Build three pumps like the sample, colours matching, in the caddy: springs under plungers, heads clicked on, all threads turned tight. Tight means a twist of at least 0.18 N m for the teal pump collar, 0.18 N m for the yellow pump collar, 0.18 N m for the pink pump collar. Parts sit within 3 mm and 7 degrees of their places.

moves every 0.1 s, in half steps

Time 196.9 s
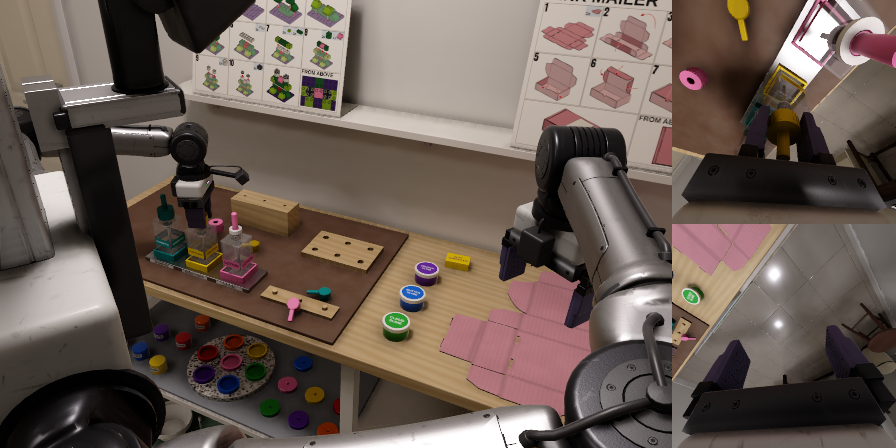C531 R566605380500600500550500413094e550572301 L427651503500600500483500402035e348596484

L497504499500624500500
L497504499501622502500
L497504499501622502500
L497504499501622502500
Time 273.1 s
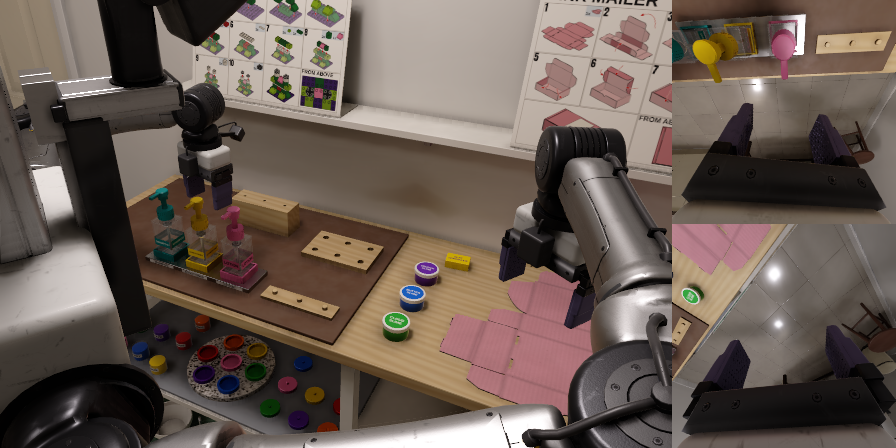C531 R566605380500600500550500413094e550572301 L439622476499600500578500437070e361594491

L475472454500500500500
L487486475
hold
hold
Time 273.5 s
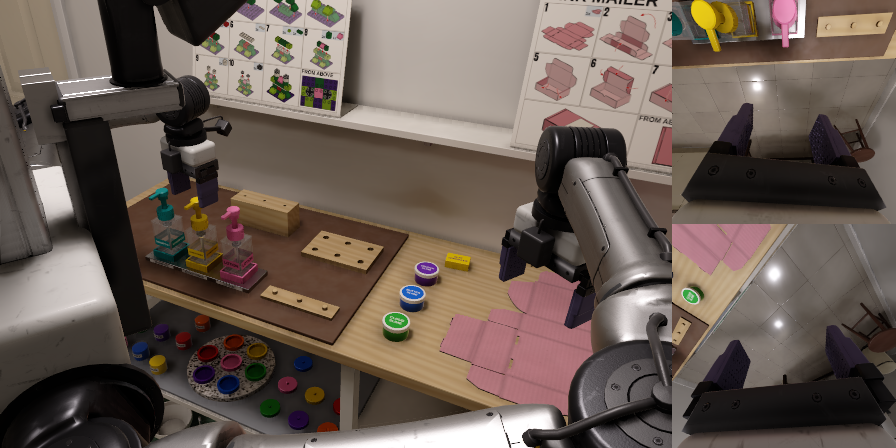C531 R566605380500600500550500413094e550572301 L436618470500600500578500437070e360593490

hold
hold
hold
hold
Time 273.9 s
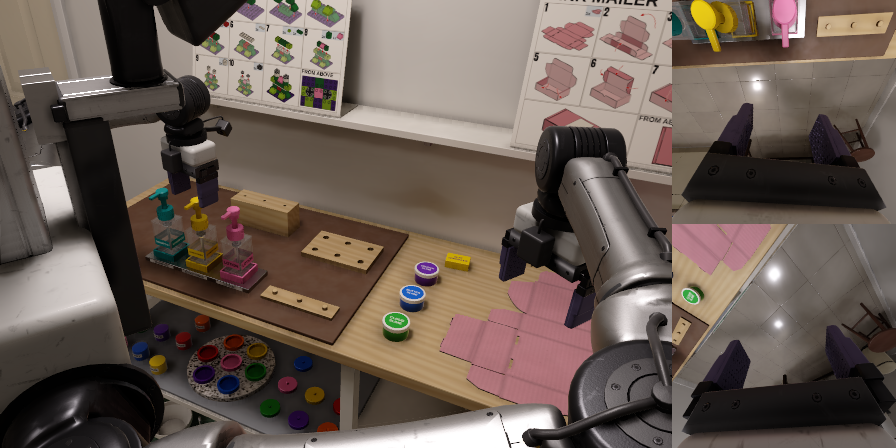C531 R566605380500600500550500413094e550572301 L436618470499600500578500437070e360593490

hold
hold
hold
hold
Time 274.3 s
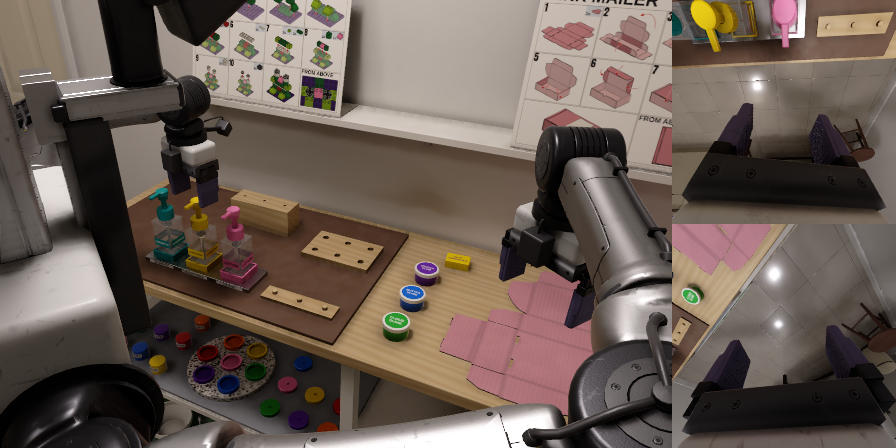C531 R566605380500600500550500413094e550572301 L436618470499600500578500437070e360593490

done
